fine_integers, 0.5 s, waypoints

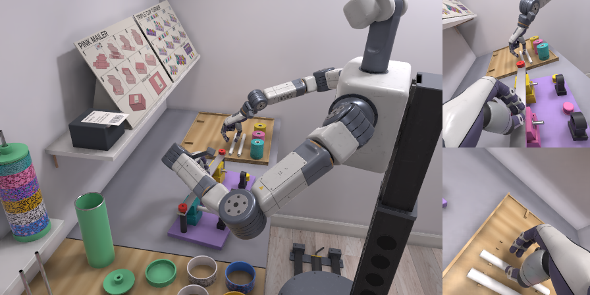R 583 -238 64, 0 0 -100, 97 26 0, 23, tips 15 28 125, 24 66 125, 6 66 125, -10 40 66, -21 39 59. L 513 152 124, -23 -30 -93, -42 89 -18, 3, tips 15 -38 124, 24 -56 126, 6 -57 126, -10 -41 66, -21 -39 59. Base. Camera 4 1099 861, 37 -78 -50, -90 -43 1
58329,-23795,6403,-19145,-24893,-50,2338,1543,2760,12473,2382,6606,12548,632,6590,12524,-1014,4012,6572,-2121,3884,5947,51272,15220,12430,5733,-27681,3619,343,1525,-3781,12417,2374,-5589,12573,610,-5658,12563,-989,-4059,6583,-2123,-3924,5928,0,0,0

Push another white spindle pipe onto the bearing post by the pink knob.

58332,-23576,2562,-19128,-24881,-1,2358,1531,2770,12473,2387,6589,12528,612,6608,12538,-1019,4018,6566,-2091,3876,5954,51138,15425,10653,5725,-27570,3430,2280,719,-2256,12579,2371,-5583,12573,629,-6512,12997,-1005,-4065,6621,-2066,-3933,5920,-2,7,3
